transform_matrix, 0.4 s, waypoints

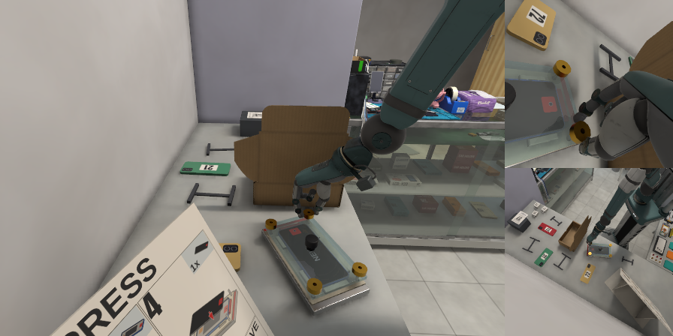R 545 168 51, 0 0 -100, 95 30 0, 4, tips 2 33 124, 27 59 126, 7 45 70. Base. Camera 291 636 452, 59 -64 -49, -73 -68 1
matrix: -0.298 0.955 0.002 0.545 0.955 0.298 0.001 0.168 0.001 0.002 -1.000 0.051; gripper: 0.004; thumb: 0.002 0.033 0.124; index: 0.027 0.059 0.126; middle: 0.007 0.045 0.070
base: 0.000 0.000 0.000

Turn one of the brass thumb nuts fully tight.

matrix: -0.299 0.954 -0.001 0.544 0.954 0.299 0.003 0.167 0.003 0.000 -1.000 0.051; gripper: 0.016; thumb: 0.010 0.025 0.124; index: 0.020 0.067 0.125; middle: 0.007 0.045 0.069
